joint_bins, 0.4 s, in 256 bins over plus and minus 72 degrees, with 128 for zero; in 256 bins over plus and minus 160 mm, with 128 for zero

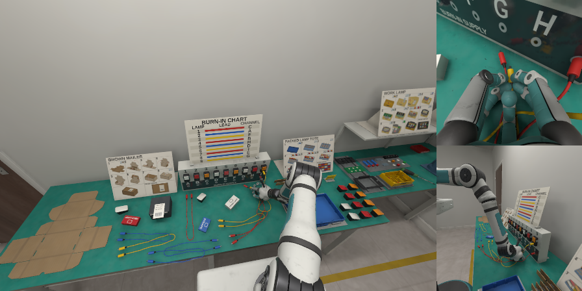R joints 34 81 79 -83 -47 169, 667 -189 12, 66 42 -62, -11 -76 -64, 18, tips 0 -16 146, 16 -5 147, 11 9 144, 12 -17 93, -2 -1 139. Torso joints 834. Base. Camera 27 171 1010, 76 -12 -64, -16 -99 0

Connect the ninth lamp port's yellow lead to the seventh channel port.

128 128 128 128 128 128 5 128 128 128 126 128 127 128 128 128 128 128 128 128 128 128 128 128 128 128
